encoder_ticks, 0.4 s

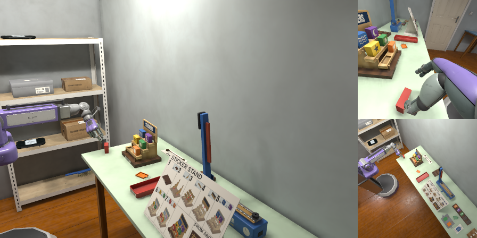R joints -8 87 48 -46 -86 133, 630 -66 116, 44 -18 -88, -38 -93 0, 72, tips 15 4 122, 24 91 123, 7 91 123, -9 31 78, -19 32 70. Torso joints 616. Base. Camera 48 -1700 797, 56 76 -31, 81 -59 1
1952,3033,48,1529,1064,3565,72,15,4,122,24,91,123,7,91,123,-9,31,78,-19,32,70,616,0,0,2048

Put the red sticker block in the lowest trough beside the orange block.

1931,3017,54,1531,1049,3595,72,15,5,122,24,91,123,7,92,123,-9,31,78,-17,32,70,616,0,0,2048
